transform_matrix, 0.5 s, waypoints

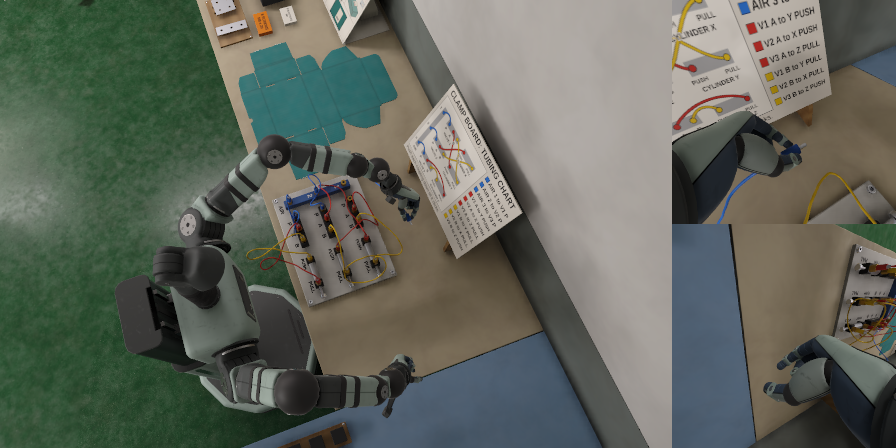R 496 -344 940, 64 -38 -67, -18 78 -60, 13, tips 13 22 105, 13 58 106, 5 36 62, -8 34 56. L 651 86 952, -18 -56 -81, -98 1 21, 3, tips 13 -29 105, 13 -51 106, 6 -38 55, -9 -35 49. Base. Camera 316 -376 2408, 8 33 -94, 94 -33 -4
right matrix: -0.751 -0.179 0.635 0.496 -0.504 0.777 -0.377 -0.344 -0.426 -0.603 -0.674 0.940; gripper: 0.013; thumb: 0.013 0.022 0.105; index: 0.013 0.058 0.106; middle: 0.005 0.036 0.062; ring: -0.008 0.034 0.056
left matrix: 0.106 -0.978 -0.182 0.651 -0.828 0.015 -0.561 0.086 0.551 0.210 -0.808 0.952; gripper: 0.003; thumb: 0.013 -0.029 0.105; index: 0.013 -0.051 0.106; middle: 0.006 -0.038 0.055; ring: -0.009 -0.035 0.049
base: 0.000 0.000 0.000

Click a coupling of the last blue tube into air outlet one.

right matrix: -0.751 -0.179 0.635 0.496 -0.503 0.779 -0.375 -0.347 -0.427 -0.601 -0.676 0.939; thumb: 0.013 0.022 0.104; index: 0.012 0.058 0.106
left matrix: 0.106 -0.978 -0.182 0.651 -0.828 0.015 -0.561 0.084 0.551 0.210 -0.808 0.952; gripper: 0.000; thumb: 0.014 -0.036 0.102; index: 0.014 -0.043 0.104
base: 0.000 0.024 0.000
